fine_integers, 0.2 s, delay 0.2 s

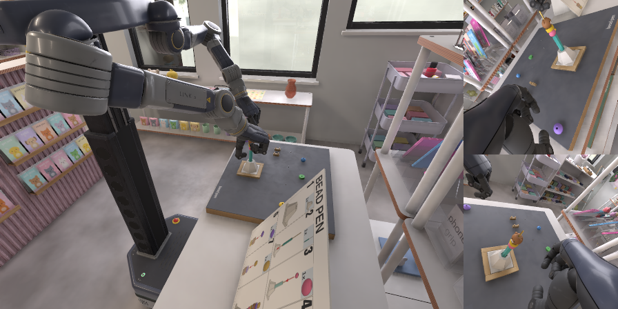R 473 -62 152, -4 4 -100, 73 69 0, 17, tips 16 23 106, 17 68 108, 6 43 70, -10 41 63, -21 40 56. L 393 212 87, 0 0 -100, -82 57 0, 18, tips 17 -24 107, 17 -70 108, 6 -43 74, -10 -41 66, -22 -39 59. Base. Camera 602 -642 577, -26 78 -58, 96 29 -4
47251,-6226,15186,-12250,-28366,-273,1723,1641,2336,10645,1702,6780,10842,609,4338,7000,-968,4101,6299,-2146,4019,5639,39261,21215,8705,14561,-27813,-60,1781,1663,-2371,10703,1696,-6965,10795,622,-4339,7374,-969,-4069,6560,-2155,-3929,5908,0,0,0

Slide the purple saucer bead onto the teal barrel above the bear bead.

45037,-15087,16504,-12418,-28717,-32,1954,1632,2274,10649,1702,7080,10742,609,4338,7400,-967,3998,6543,-2161,3913,5886,39016,21213,5048,14590,-27835,-66,1785,1669,-2365,10703,1698,-6972,10791,623,-4340,7384,-971,-4073,6575,-2136,-3928,5910,-9,1,2
